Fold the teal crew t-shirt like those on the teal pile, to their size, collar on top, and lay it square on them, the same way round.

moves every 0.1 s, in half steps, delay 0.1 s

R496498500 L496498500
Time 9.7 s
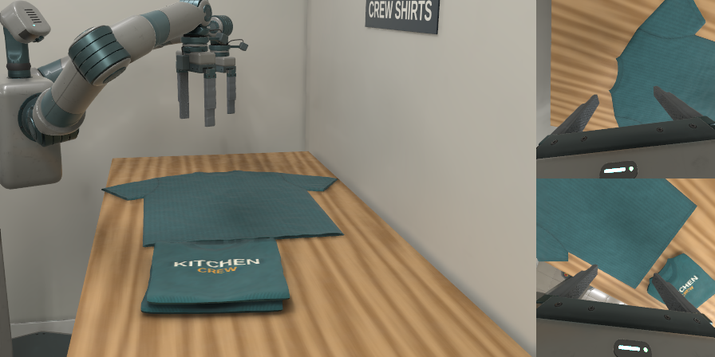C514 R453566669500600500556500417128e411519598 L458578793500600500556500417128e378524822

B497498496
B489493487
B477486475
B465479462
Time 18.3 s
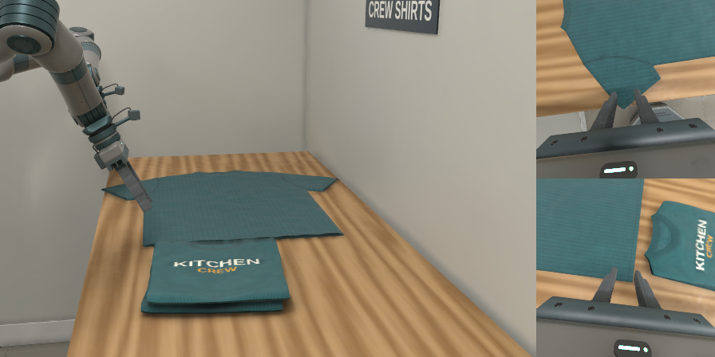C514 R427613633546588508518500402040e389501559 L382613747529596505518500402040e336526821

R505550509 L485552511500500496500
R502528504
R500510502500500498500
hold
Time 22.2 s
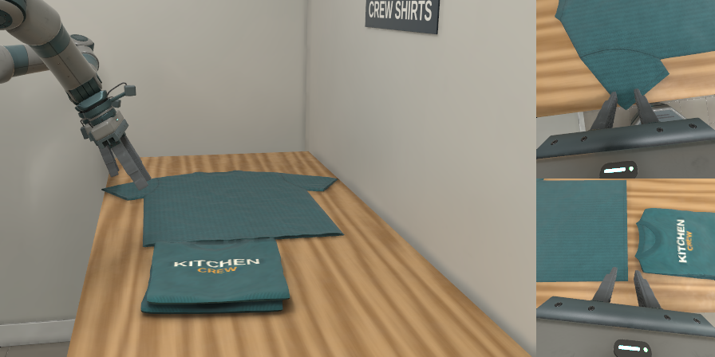C514 R427596627546588508502508400040e378489552 L379621749530595506518500402040e334532822

R489488441519540510500e455486460
R487488441521542510500e452488457
R488484439523542510500e446488455
R488482439523542510500e442490455
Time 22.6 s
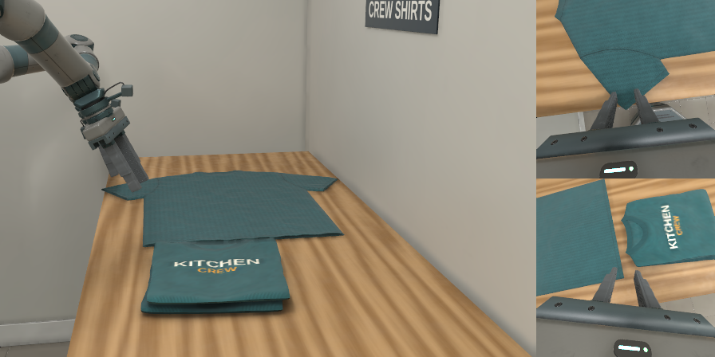C514 R426594618543590508482517403040e371487546 L379621749530595506518500402040e334532822

R488480439523540508500e440490454
R488478439522538506500e438494454
R488478439520534504500e436496454
R486476438518532502500e434498454
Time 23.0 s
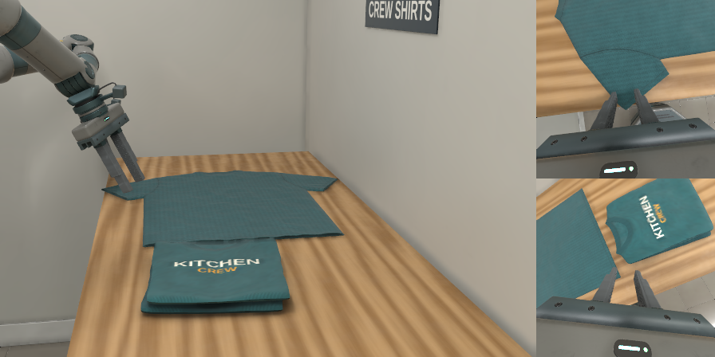C514 R424592609541591510461528412040e361486538 L379621749530595506518500402040e334532822

R486476438518530502500e432502454
R483476442518528500500e430506453
R481480444520526500500e430512453
R480482450520526500500e432518454
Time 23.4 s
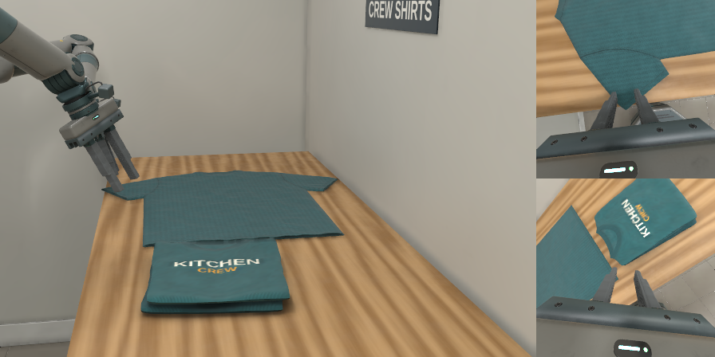C514 R422588599542590513447536423040e350486530 L379621749530595506518500402040e334533822

R478484456522526500500e432524454
R477488462526526502500e434530454
R477490470528524503500e436536456
R478492476530524503500e438542456
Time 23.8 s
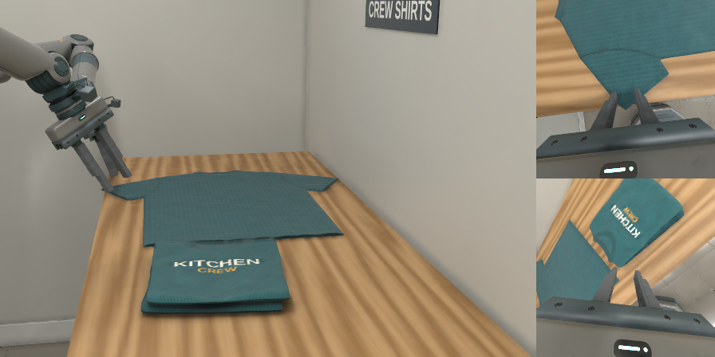C514 R419586592544588518438544435040e339490522 L379621749530595506518500402040e334533822

R477496484530522503500e442548459
R476498494532522503500e447556461
R478500500532518503500e451562461
R479504506530516503500e459572462
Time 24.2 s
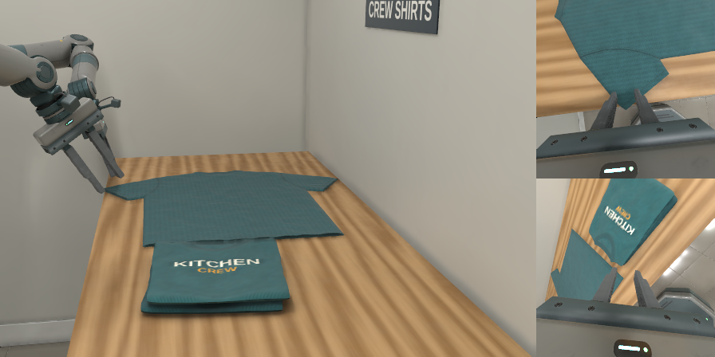C514 R416585589545585526430552451040e329497515 L379621749530595506518500402040e334533822

R481512506526510502500e467580465
R483524507518504502500e477590466
R486536505510496501500e487600469
R489546507502490498500e502610476
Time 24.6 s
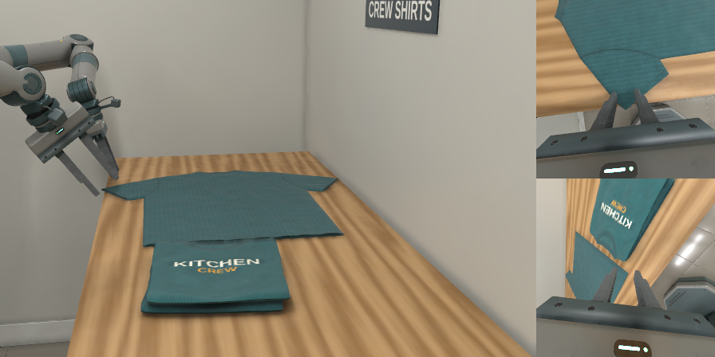C514 R414587589546581535426558464040e322508510 L379621749530595506518500402040e334533822

R493554511496484498500e512616479
R494558520492480497500e527618488
R497556530488478497500e539618493
R500554540486474497500e548612500
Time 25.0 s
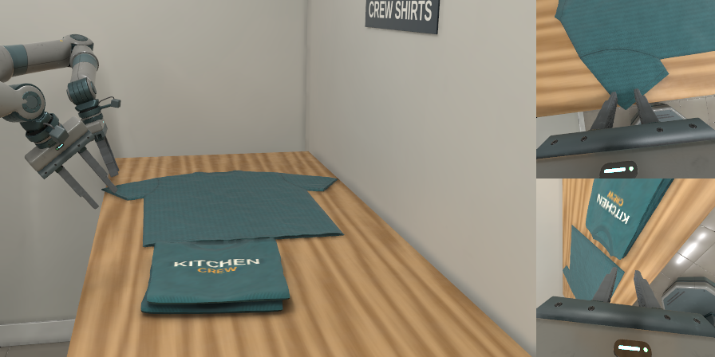C514 R412594591545581539429558460040e323524506 L379621749530595506518500402040e334532822

R504550549486472497500e555606509
R505546555484470495500e567596514
R507540561484468495500e572586521
R508534565483466492500e578574527
